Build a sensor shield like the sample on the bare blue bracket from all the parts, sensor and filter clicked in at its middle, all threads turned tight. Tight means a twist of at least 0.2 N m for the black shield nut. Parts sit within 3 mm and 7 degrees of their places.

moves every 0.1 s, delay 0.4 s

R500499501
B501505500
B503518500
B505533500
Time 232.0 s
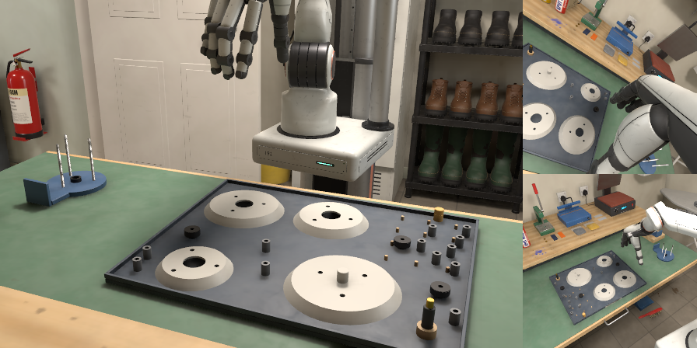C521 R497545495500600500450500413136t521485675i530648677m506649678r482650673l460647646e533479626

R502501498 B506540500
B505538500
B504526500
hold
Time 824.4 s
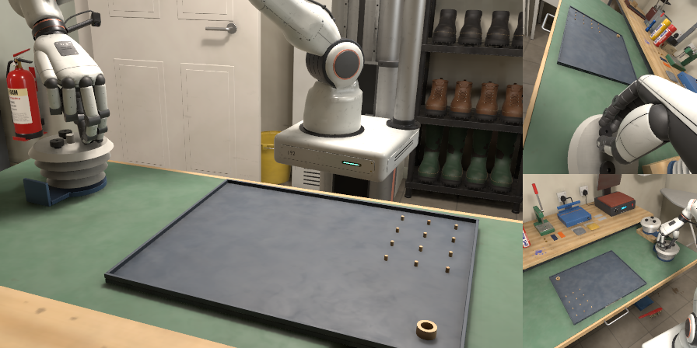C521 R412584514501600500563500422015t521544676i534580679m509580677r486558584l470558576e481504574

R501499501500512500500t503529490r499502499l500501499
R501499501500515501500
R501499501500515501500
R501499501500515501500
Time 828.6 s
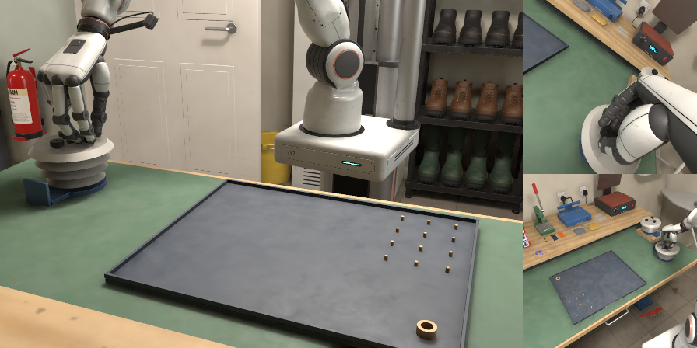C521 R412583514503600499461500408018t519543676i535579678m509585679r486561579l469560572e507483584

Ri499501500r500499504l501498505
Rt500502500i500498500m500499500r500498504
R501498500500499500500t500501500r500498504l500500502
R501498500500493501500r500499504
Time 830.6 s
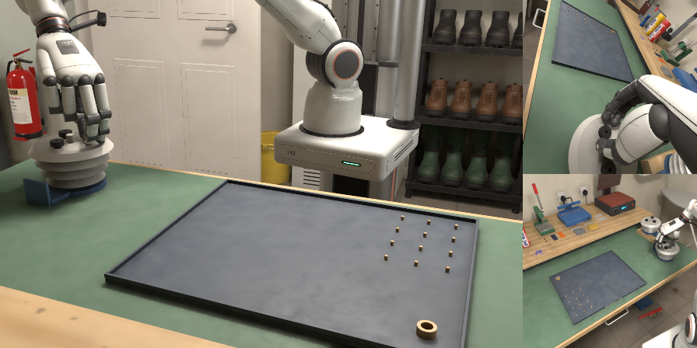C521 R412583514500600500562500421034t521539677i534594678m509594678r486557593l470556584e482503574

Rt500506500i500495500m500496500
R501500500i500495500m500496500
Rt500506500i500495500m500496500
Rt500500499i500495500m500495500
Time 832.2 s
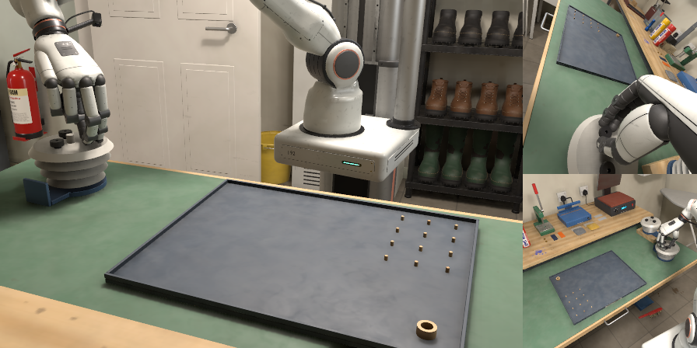C521 R412584514500600500562500422015t521544676i534580678m509582678r486557592l469556583e482504574

R501499500500507501500t503528490r500501496l500501497
R501499500500512500500
R501499500499515500500r500501496l500501497
R501499500499516501500
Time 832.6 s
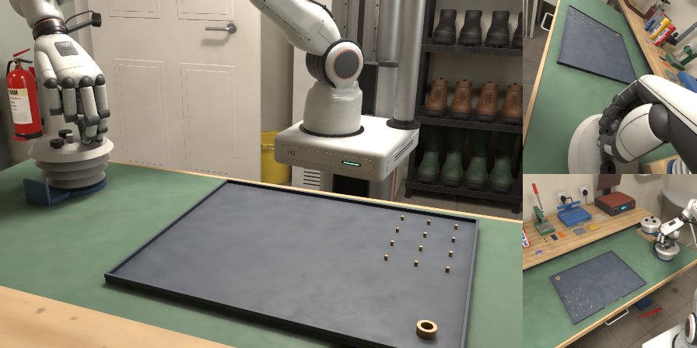C521 R411584514500600500562500422013t522545676i534579678m508580677r486557587l470557578e482503574

R501499500500516501500i496486495r499501497l500501497
R501498501500516500500
R500498501500516500500t508528490r499502498
R500499501500516501500
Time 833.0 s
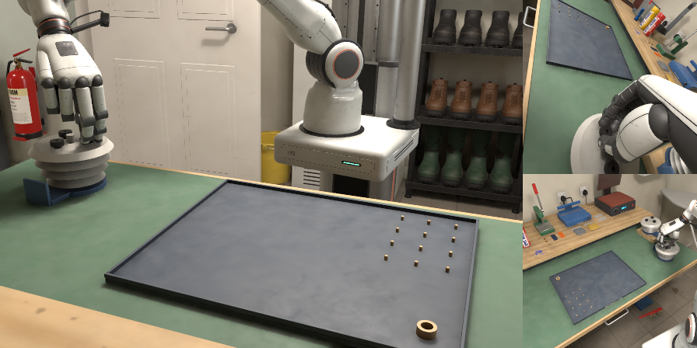C521 R411584514501600500547500412012t519546676i535578678m508581677r486558582l470558575e487498577

R500498501500516501500t511528491m500485493r500502499
R500498501500516501500
R501498501500517501500t514528491m499484492
R501498501500516501500t516528491
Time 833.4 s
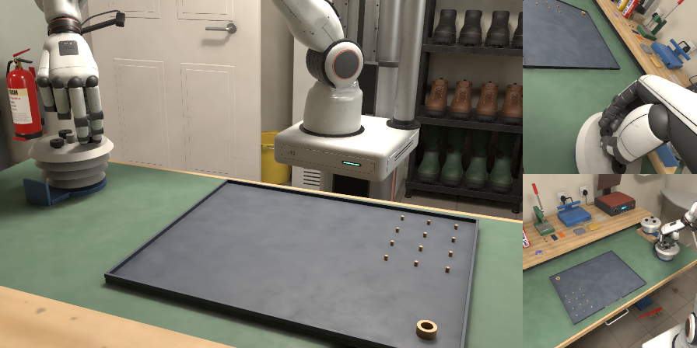C521 R412584514501600501525501403012t515546676i534577678m508582678r486560580l469559573e492493579

R500498501500512500500
R500498501500508500500t518528491m499483492
R501499501500500500500
Rt519528490m499482492
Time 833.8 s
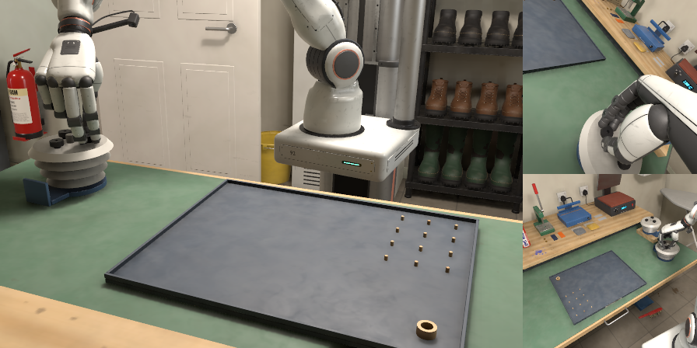C521 R412584514501600501502501400012t513546675i534576677m509583678r486561579l469559572e498488581

hold
Rt520529490
hold
Rt515525492i497489495m500484492
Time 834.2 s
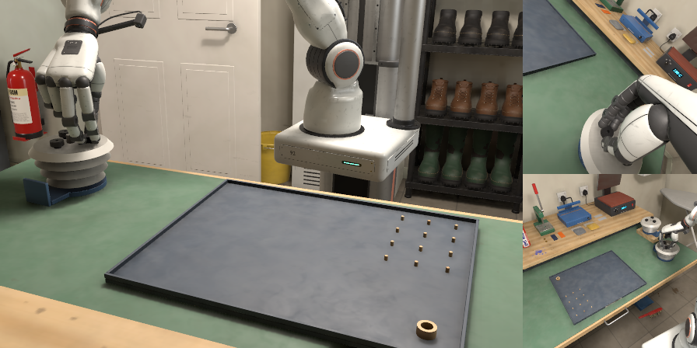C521 R412584514502600500496500400012t513546675i534576677m508583678r486561579l469559572e499488582

Rt509512497i498495498m500493497
Rt499500500i499500500m499500500
Rt500499500i500501500m499501500
Rt501498500i500502500m500501500
Rt502498500i500502500m500502500
Rt501496500i500504500m500503500
Rt505492500i500516500m500509499r500500504l501498505
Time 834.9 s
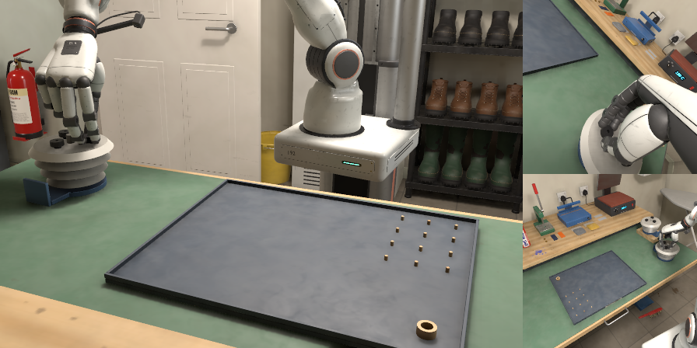C521 R412584514502600500496500400014t512545675i534577678m508584678r486561579l469559572e499487582

Rt506494501i499516500m501508500r500498505l500498504
Rt506498501i499512500m501505500r500497510l501497508
R501499500t504502501i499502500r500499506l500499505
R501498500i500498500r500500505l500500504
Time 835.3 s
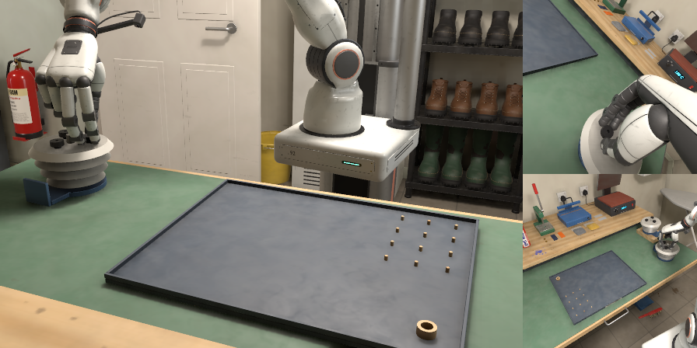C521 R412584514502600501496501400022t513542675i534582678m508588678r486561580l469559572e499487582

Rr500500503l501500502
R501498501500496500500r500500503l501500502
R501499501500490500500l501500502
R501500501500484500500r500499502l500500502
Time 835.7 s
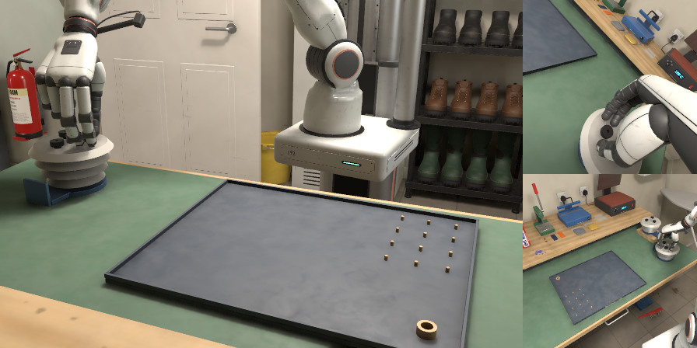C521 R412584514502600501495501400035t520538677i533595678m509594678r486558589l469556581e499487582

R501499500499479500500
R500499500499477500500
R500500501500477500500r500500501
R500500501500477500500
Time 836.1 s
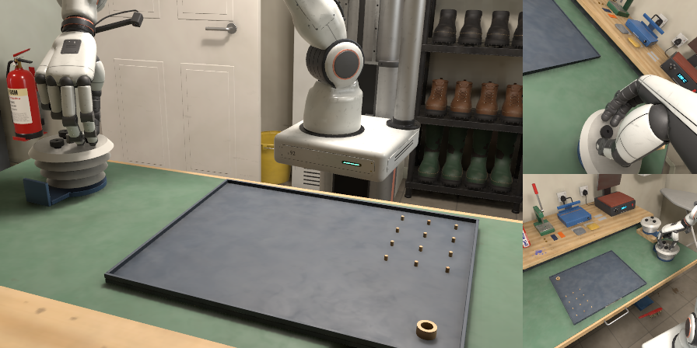C521 R412583514502600501505501400033t521539677i534594678m509594678r486558592l470556583e496490581

R501499500500478500500
R501499500501480499500
R501500500501484499500
R500500501501490499500l501499501
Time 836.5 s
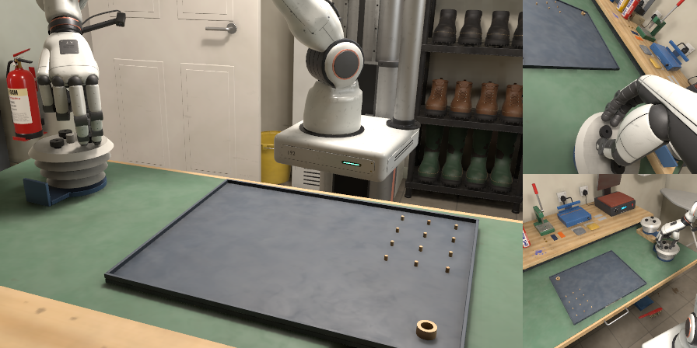C521 R411583514500600500539500408033t521539677i534594678m509594678r486557594l469556584e487497577

R501499501500496500500
R501499501500499500500
hold
R501499500t500501500m500499500
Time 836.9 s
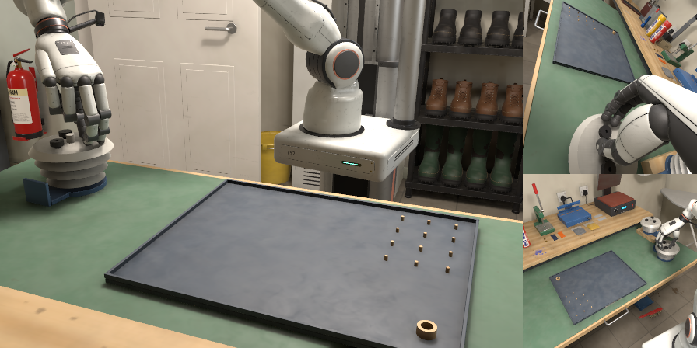C521 R411584514500600500562500422033t521539677i534594678m509594678r486557594l469556584e481504574

Rt500505500i500496500m500495500
R502499499m500495500
Rt500505500i500495500m500495500
R502499500t501500500i500495500m500495500
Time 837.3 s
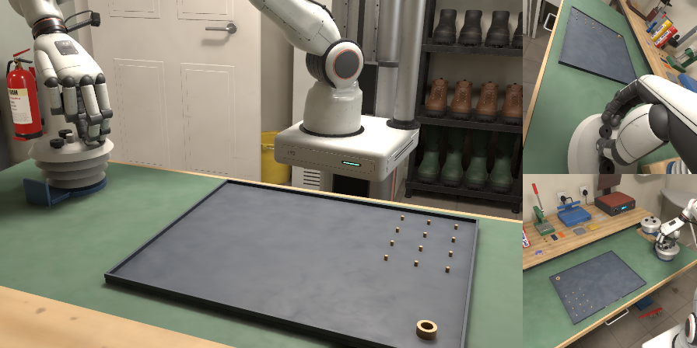C521 R411584514500600500564500423033t521539677i534594678m509594678r486557594l470555585e481504574

Rt500500499i500495500m500495500
Ri500495500m500495500
Ri500495500m500495500
Ri500495500m500495500
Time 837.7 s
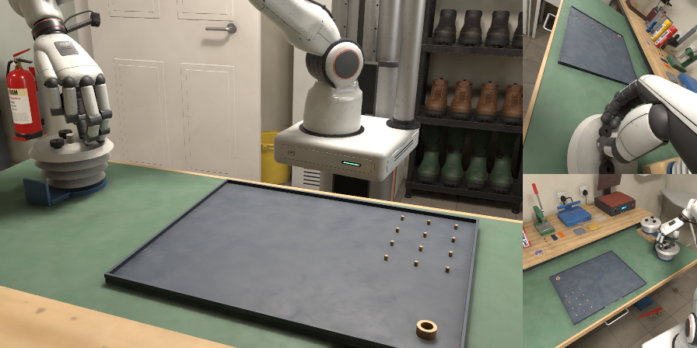C521 R411584514500600500564500423025t521543677i534589678m509589678r486557594l470555585e481504574

Rt500500501i500495500m500499500
Ri500495500
Rt501507499i499497499m500495498r500500499l500500499
Rt502518495i498493497m499490496r500500496l500500497
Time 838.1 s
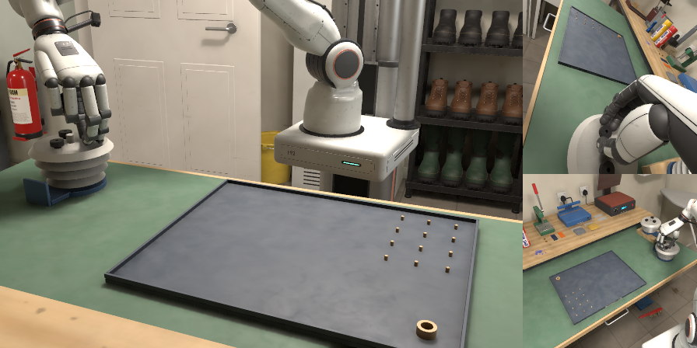C521 R412584514500600500564500423020t521542676i534583678m509583678r486557594l470555585e481504574

Rt502518495l501500496
Rt502520494i498491496m499490495r500500496l501501496
Rm500489495r500500496l501501496
Rr500500496l501501496
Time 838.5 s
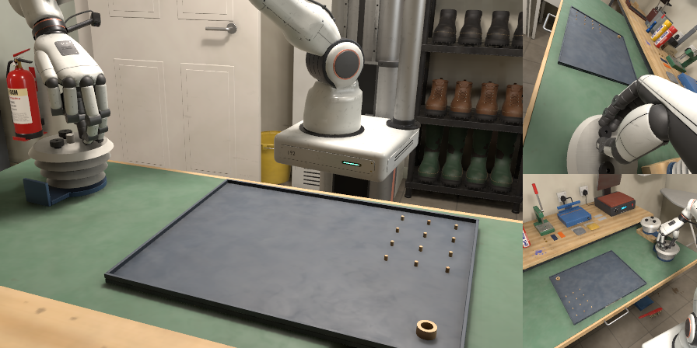C521 R412584514500600500564500423017t521542677i534580678m509582678r486557594l470555585e481504574

Rt501519494r500501496
Rr500501496l500501497
hold
R501499501500505500500r499501496l500501497
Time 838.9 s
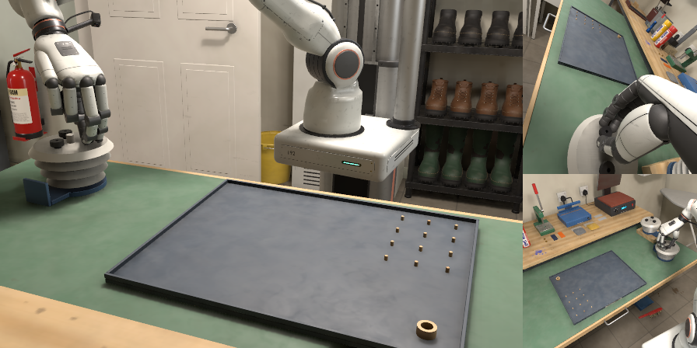C521 R412584514500600500564500423015t522544676i533580678m509581678r486557588l470556579e481504574

R501499501500511500500
R501499501500515500500t501521494i498490497r499501497l500501497
R501498501500515500500t503524492i498490496m499487494r500502498l500501498
R500498500500515500500r500502498
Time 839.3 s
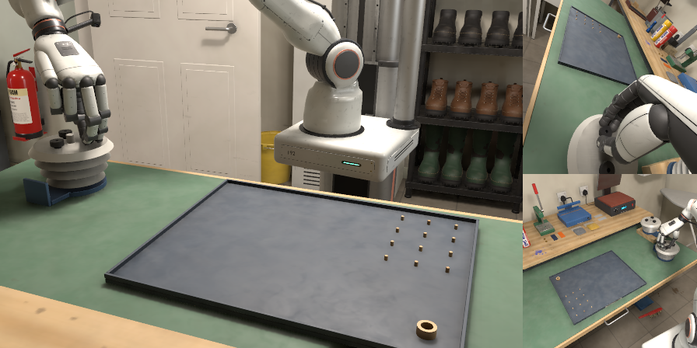C521 R412584514500600500563500422015t522544676i533580678m509581678r487558584l470557576e482503574

R500499500500515500500l500501499
R501498500500515501500t506519495i498493498m499489496r499502499
R501498500500515501500t507521494i498491497m499488495
R501498500500515501500t509524493i498490497m499486494
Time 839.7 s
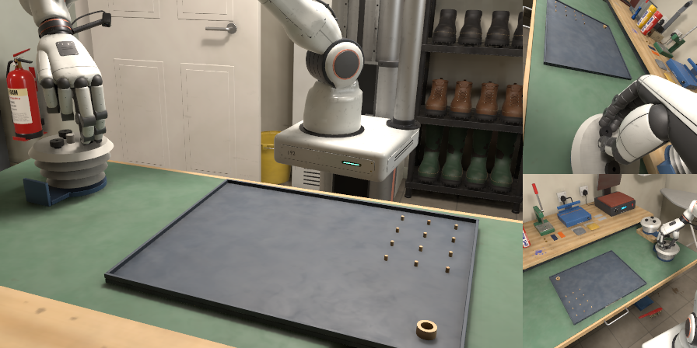C521 R412584514501600500545500411014t518544676i534578677m509581678r486560580l469559573e486498577

R501498501500515501500t510527491i497489496m499485493
R501498501500515501500t511527491
R500498501500516500500t512527491
R500498500500513500500t514527491m500484492
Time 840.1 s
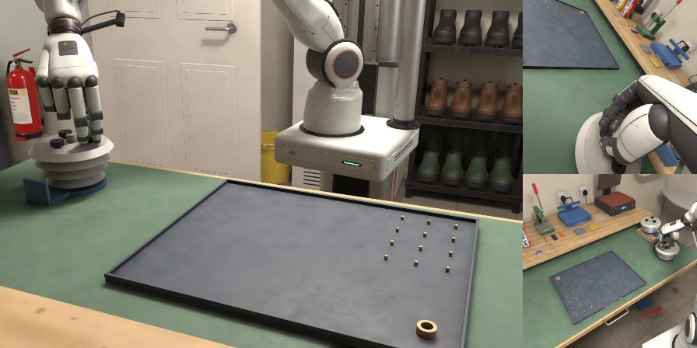C521 R412584514502600501524500403013t516545676i534577677m508581678r485561579l469559572e492493579

R501499501500499500500
Rt517527491m499483492
hold
hold
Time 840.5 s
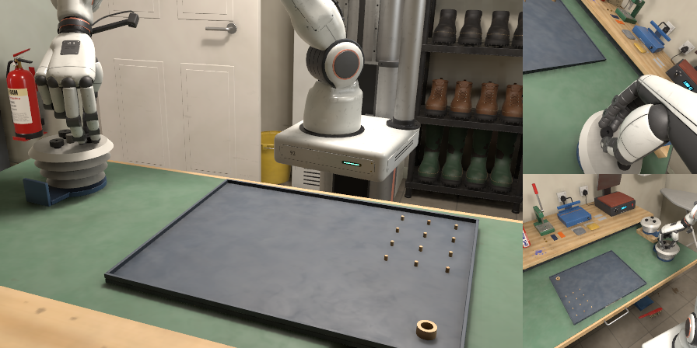C521 R412584514502600500503500400012t513546675i533576677m508582678r485561579l469559572e497489581

Rt517527491i497490495
Rt514523493i498491496m500485493
Rt506510498i499496499m500494498
Rt499500500i500500501m499500500
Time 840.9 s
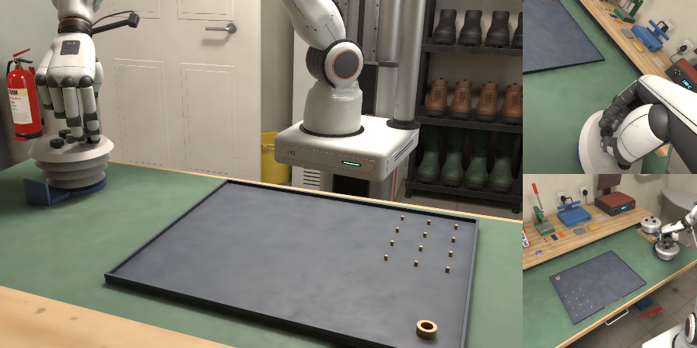C521 R412584514502600500507500400012t515546675i533577677m508582678r485561579l469559572e496490581

Rt499499500i499501500m499501500
Rt500498500i499502500m500501500
R500499500t501498500i500503500m500502500
Rt502496500i500505500m500505500r500500501l500500501
Rt505492500i500513500m501511499r500500504l500499502
Rt505494501i500515500m501509500r500497508l501497507
Rt505498501m501505500r501495507l502496507
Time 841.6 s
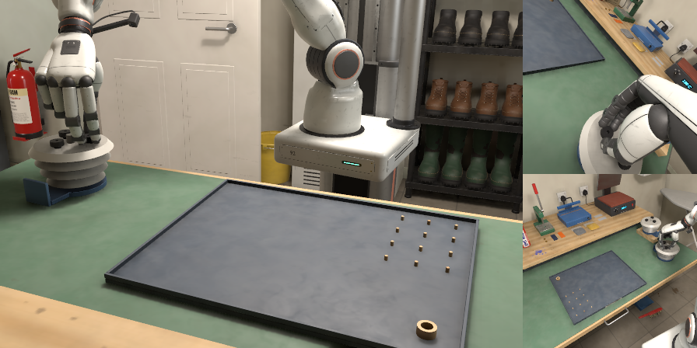C521 R412584514502600500506500400017t514543676i534579678m508584679r485561579l469559572e496489581

Rt503502501i500504500r500497508l501498507
Rt502503500i500499500r500499507l500500504
R501498501r500501504l500501504
R501489501r500500503
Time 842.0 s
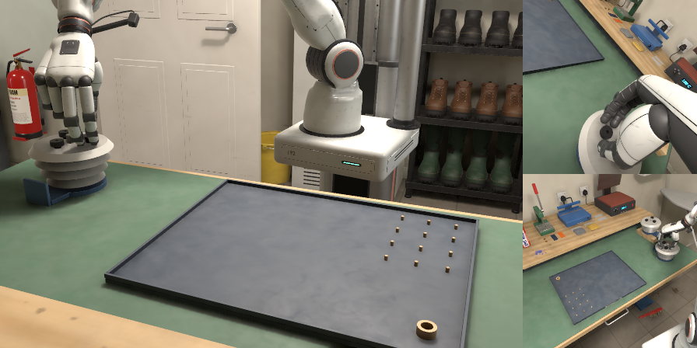C521 R412584514502600500506500400036t519536676i534593678m508594678r486559585l469557577e496490581

R501477501l501500502
R496471503500507501500l501499501
R489474506500517501500
R483486510500524500500
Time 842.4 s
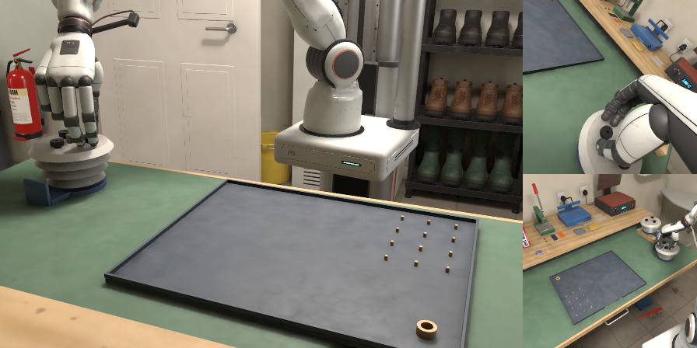C521 R412583514502600500506500400034t521539676i534594678m509594678r486558593l469556583e496489581

R478501512500526501500
R478510512500526501500
R479510511500525501500
R484507509500521502500
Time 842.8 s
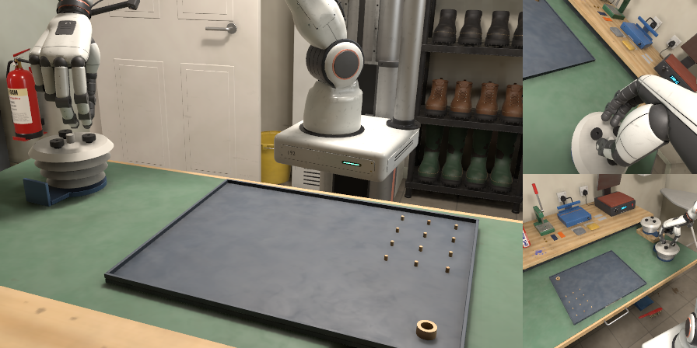C521 R408573515502600500489500401034t521539676i534594678m509594678r486557594l470555584e501486583

R489505507501516502500
R494502504501509502500
hold
hold
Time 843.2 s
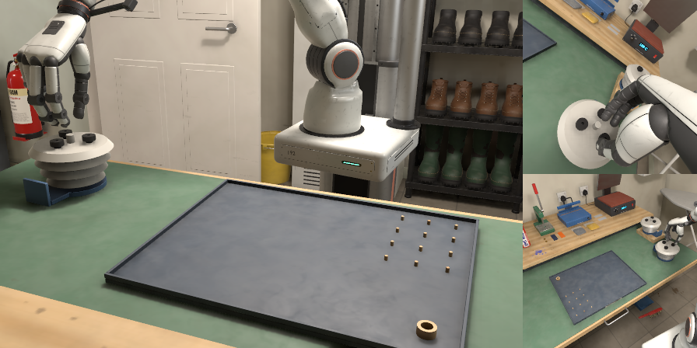C521 R398576520502600500453501412034t521539676i534594678m509594678r486557594l470555584e503485584

hold
R503506499500499501500
R504513498500498501500
R503516499
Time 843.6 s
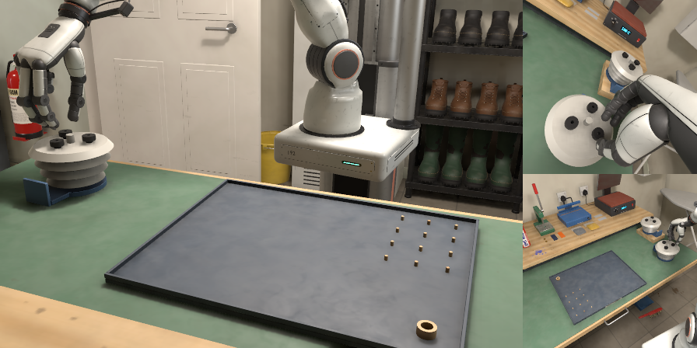C521 R396577521501600500443501418034t521539676i534594678m509594678r486557594l470555584e504484584

R502513500
R501507501
hold
hold
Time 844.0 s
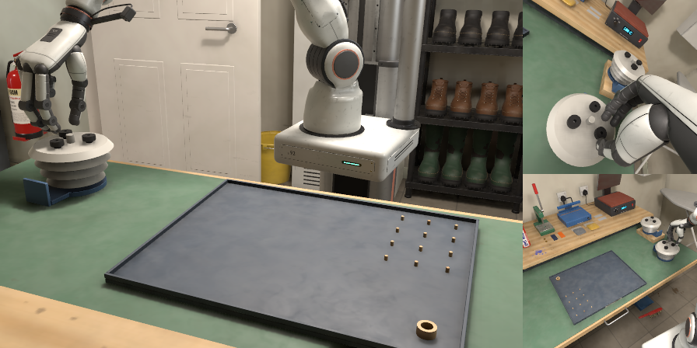C521 R397581521500600500445500417034t521539676i534594678m509594678r486557594l470555584e503485584

hold
hold
R501499500t500504500i500496500m500495500
hold
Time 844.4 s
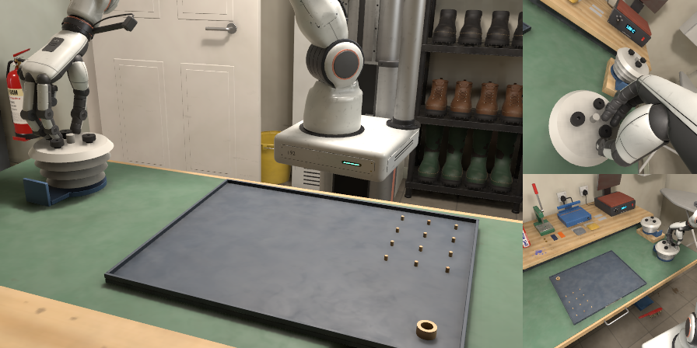C521 R397584521500600500445500417034t521539676i534594678m509594678r486557594l470555584e503485584

Rt500504500i500495500m500494500
Rt500504500i500495500m500494500
Rt500499500i500495500m500495500
R501499500i500495500m500494500
Ri500495500m500494500
Ri500495500m500494500
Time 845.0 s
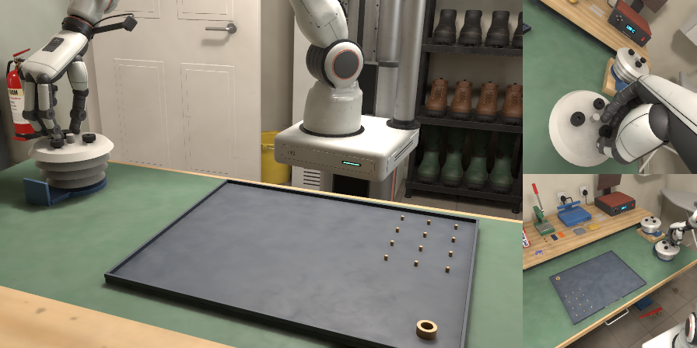C521 R397584521500600500445500417024t521542677i534588678m509587678r486557594l470555584e503485584

Ri500495500m500500499
Ri500495500
Rt501507499i499497499m500495498r500500499
Rt502519495i498493496m500489496r500500496l500501497
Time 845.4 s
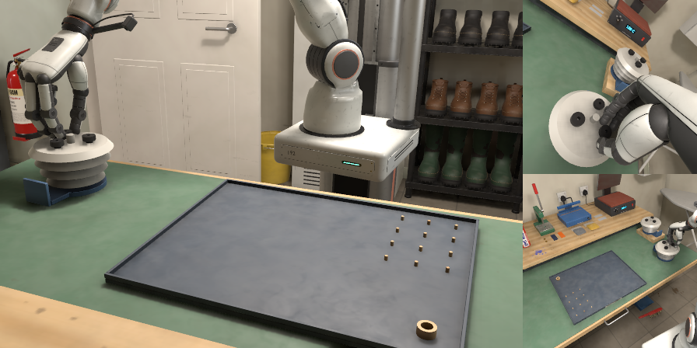C521 R397584521500600500445500417020t521541677i534582678m509582679r486557594l470555584e503485584

Rt503528491i497488494m499485494l501501496
Rt503530490i497486494m499484493r500500496
Rt501522494i498489497m499487495r500500496l501501496
Rt501519495i498491497m500489495r500500496
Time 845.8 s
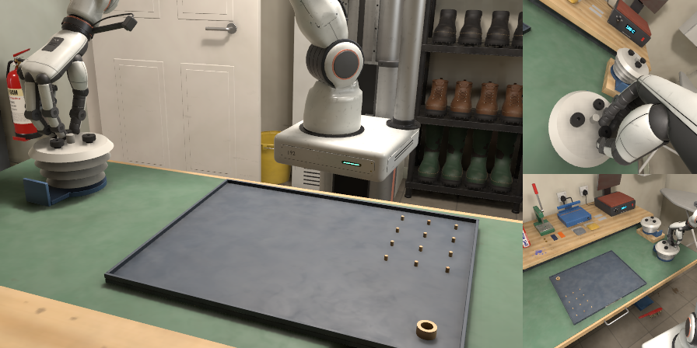C521 R397584521500600500445500417017t521542676i534580678m509581678r486557593l470556584e503485584

Rr500501496l500501497
R501499501500506500500r500501496l500501497
R501499501500512500500t501523493i498490496m499487494r500501496l500501497
R502499501500515500500t502526491i497488495m498486493r500501496l500501497
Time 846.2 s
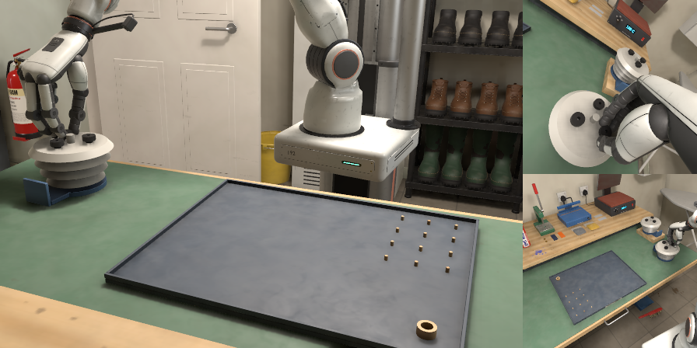C521 R397584521500600500445500417015t522543676i534580678m509581678r486557587l470557578e503485584

R501499501500516500500t503528490i497487495m498484492r500501497l500501497
R501499501500516500500r499501497
R500498501500515500500t505527491r499502498
R500498500500515500500
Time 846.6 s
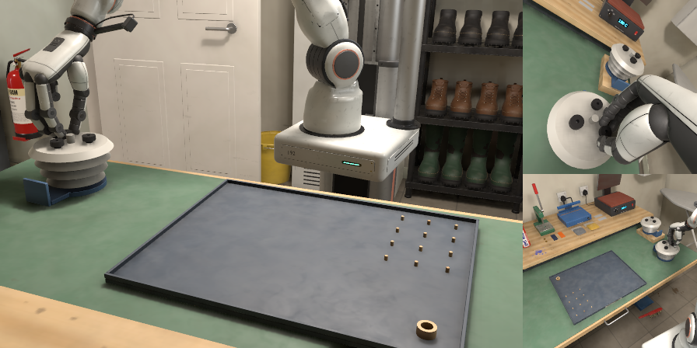C521 R397584521501600500433500426015t520544676i534579677m509581678r486558583l469558575e506483584

R501498500500515501500
R501498500500515501500
R500498501500516500500t507524492i498490496m500485493r500502499
R500498501500516500500t508525492
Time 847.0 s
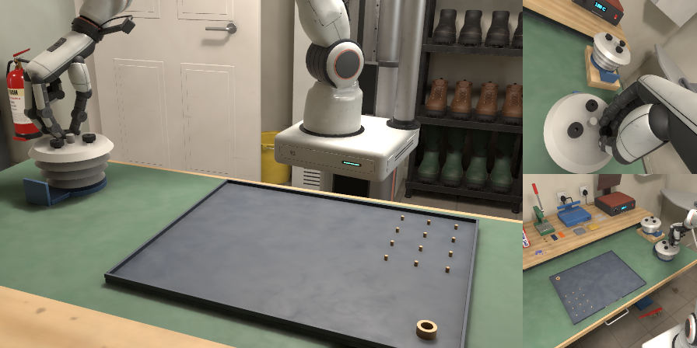C521 R397584521501600499417501444013t518545676i534579677m508580678r486560580l469559573e509482583

R501499501500515500500t508527491i497489496m499484492
R501499500500515500500
R501499500500516500500
R501499501500516500500
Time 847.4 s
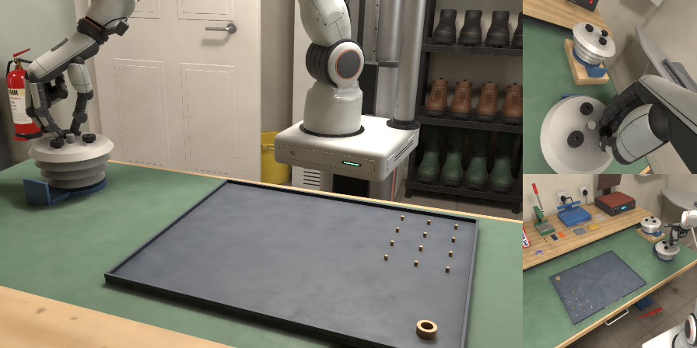C521 R397584521501600498407500464013t518545676i534578677m509580678r486561579l469559572e511481582

R501499501500515499500
R501499501500516499500
R501499501500516500500
R501499501500516500500t508524492m500486493
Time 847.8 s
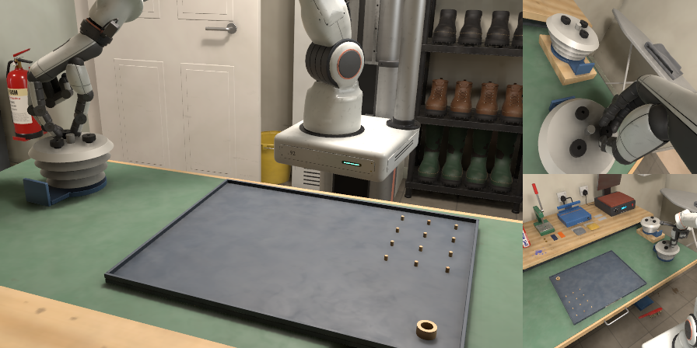C521 R397584521500600497401500487013t518545676i534579677m507580678r486561579l469559572e512481580

R501499501500516499500t508527491i497488495m500484492
R501499501500516499500
R501499500500514500500t507524492i497489495m500486493
R501499500501509500500t507527491i497488495m500485492
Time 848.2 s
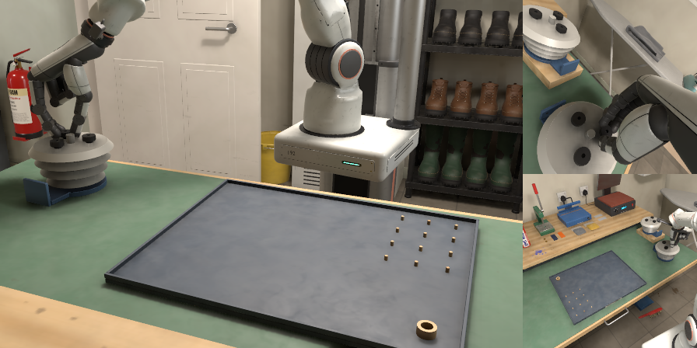C521 R397584521500600496401500510013t519545676i534579678m507580677r486561579l469559572e512482578

hold
hold
Rt505520494i498491497m500488495
Rt502507498i499497499m500496498
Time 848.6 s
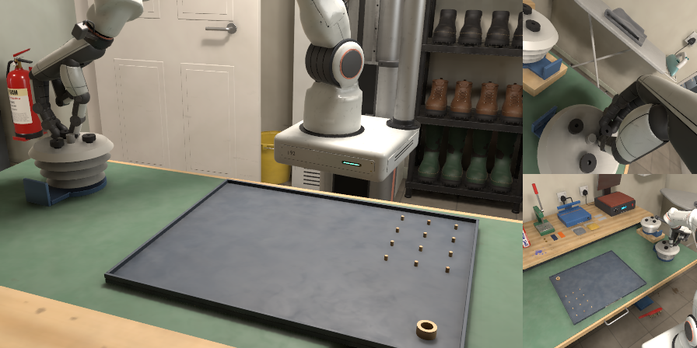C521 R397584521500600496404501530013t520545676i534579677m508579677r486561579l469559572e510484575

Rt500499500i500501500m500501500
Rt500499500i500501500
Rt500498500i500502500m500501500
Rt500498500i500502500m500502500
Rt501495500i500508500m500508500r500499502l500499502
Rt501494500i500512500m501514500l500500504
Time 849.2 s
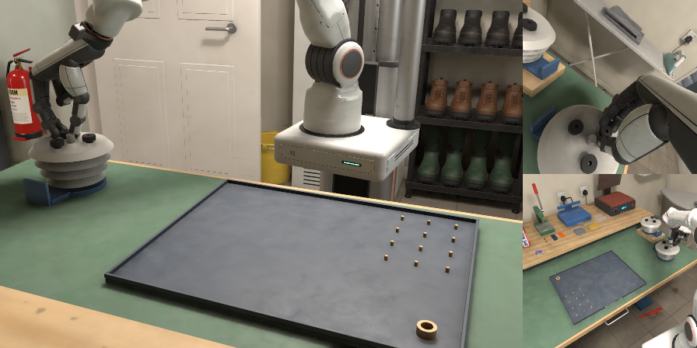C521 R397584521500600497405501530016t520543676i534581678m508581678r486561579l469559572e510484574

R501499501t501497500i500510500m501513499r500497508l500498504
Rt501501500m501506500r500498505l501497508
Rm501500500r500498509
R501498501t501502501m500498501r500499507l500501504
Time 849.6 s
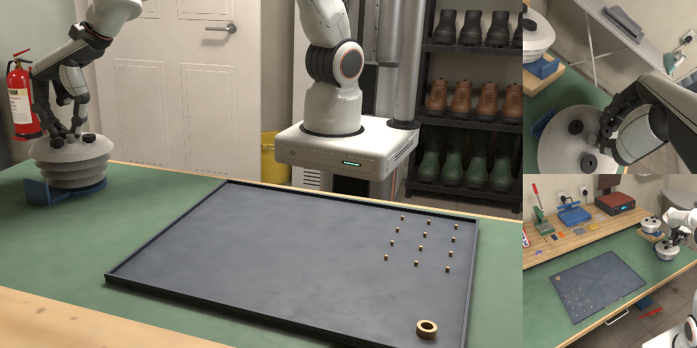C521 R397584521500600497405501530025t520540676i534586678m508586678r486561580l469559573e510484574

R501498501500499500500r500499506l501500503
R501498500500493500500
R501499500500486501500l501499502
R501499501500480501500
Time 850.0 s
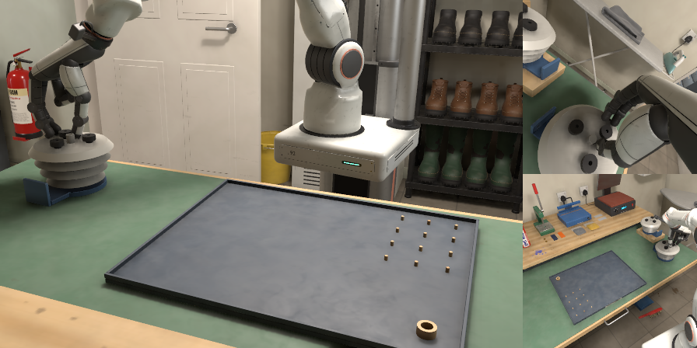C521 R397584521500600497405501530034t521539676i534594678m509595677r486558589l469556582e510484574

R501499501500475500500
R501499501500474500500
R501499501500475500500
R500499500499477500500
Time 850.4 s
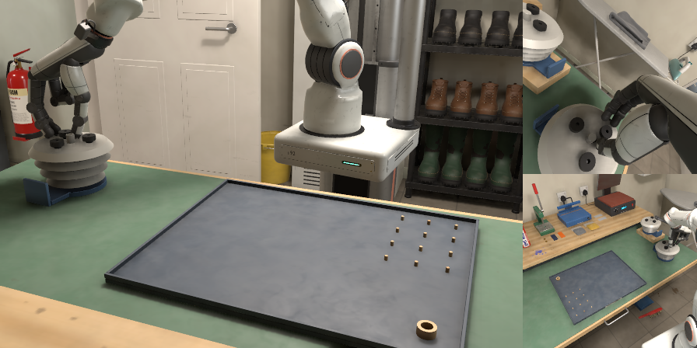C521 R397584521500600497401500516033t521540677i534594678m509594678r486557593l470556584e511482577

R500498501499479501500
R500498501499480501500
R501498501499480500500
R501499501500480500500
